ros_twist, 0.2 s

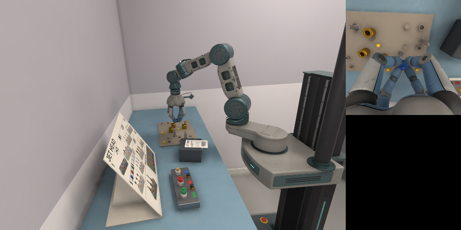R 470 -317 131, 0 -1 -100, 64 77 0, 16, tips 0 -17 157, 17 0 157, 0 17 157, -18 0 157. Base. Camera 521 764 568, -2 -94 -35, -100 5 -6

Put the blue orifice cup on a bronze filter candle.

twist: {linear: {x: 0.013, y: 0.246, z: -0.001}, angular: {x: 0.00, y: 0.00, z: 0.00}}
gripper: {position: 0.001}
thumb: {thumb_x: 0.000, thumb_y: 0.000, thumb_z: 0.000}
index: {index_x: 0.000, index_y: 0.000, index_z: 0.000}
middle: {middle_x: 0.000, middle_y: 0.000, middle_z: 0.000}
ring: {ring_x: 0.000, ring_y: 0.000, ring_z: 0.000}
cmd_vel: {linear: {x: 0.000, y: 0.000}, angular: {z: 0.00}}
